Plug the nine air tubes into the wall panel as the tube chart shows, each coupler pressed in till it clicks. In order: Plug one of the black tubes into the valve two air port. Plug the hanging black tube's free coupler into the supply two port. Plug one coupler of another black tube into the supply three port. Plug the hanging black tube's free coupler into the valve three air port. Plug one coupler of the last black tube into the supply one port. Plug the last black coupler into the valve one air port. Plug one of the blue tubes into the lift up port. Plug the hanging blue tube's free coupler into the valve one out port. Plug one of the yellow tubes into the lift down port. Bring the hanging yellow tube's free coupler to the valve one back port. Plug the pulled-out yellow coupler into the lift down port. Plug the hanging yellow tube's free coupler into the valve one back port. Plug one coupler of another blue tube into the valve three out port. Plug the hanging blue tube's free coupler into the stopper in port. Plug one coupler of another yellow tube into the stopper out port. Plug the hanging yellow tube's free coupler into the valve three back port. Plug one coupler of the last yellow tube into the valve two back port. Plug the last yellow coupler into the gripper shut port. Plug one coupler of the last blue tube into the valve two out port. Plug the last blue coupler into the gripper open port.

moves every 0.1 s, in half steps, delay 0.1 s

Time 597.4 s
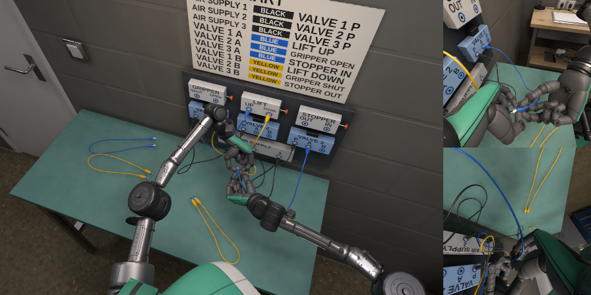C553 R511716384485498599442581493004t515538624i524556625m506558626r490540559l479540553e597695289 L510719386483581444405470486001t519466606i519444608m506455563r490457556l478458551e445701351

Rr500501498l500501499 Lt500501500i500499500
Rt501510497i498494498l500501499 Lt500502500i500498500
Rt500506498i499496498m499494497r500501499 Lt500503501i500498499
Rr499502499 Lt500504502i499497500
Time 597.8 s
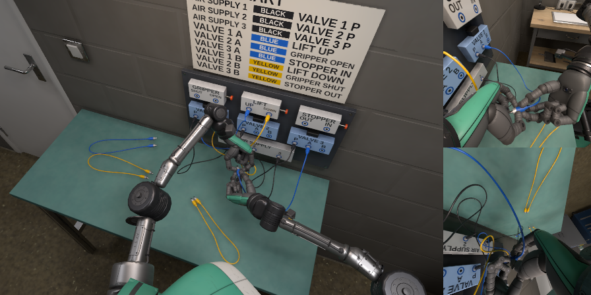C553 R511716384485497599442581494004t515538624i524556625m507558626r490542556l478541551e597695289 L510719386483581444405471486003t519466606i518442608m506455563r490457556l478458551e445701351

Rt501506498 Lt499507500i499492499m500501504r500500503l501501503
Ri499495499 Lt498509501i499493500m500502507r500501504l500501503
Lt498509501m500501508r500502507l501502506
Lt498506501m500500506l500501503
